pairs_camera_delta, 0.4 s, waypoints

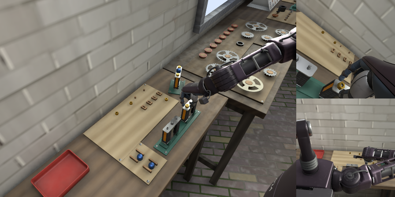R 150 23 780, -1 71 70, -68 -52 52, 6, tips 6 26 105, 21 53 107, 5 38 59, -8 35 52, -18 34 47. Base. Camera 1536, 1 -71 -70

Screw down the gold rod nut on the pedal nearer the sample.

position x=+0 y=+0 z=+0 rotation rx=+0.0 ry=+0.0 rz=+0.0 grip=-6 thumb thumb_x=+6 thumb_y=+13 thumb_z=-2 index index_x=-2 index_y=-14 index_z=-3 middle middle_x=+0 middle_y=+0 middle_z=+0 ring ring_x=+0 ring_y=+0 ring_z=+0 little little_x=+0 little_y=+0 little_z=+0 | base forward=+0 left=+0 turn_left=+0.0
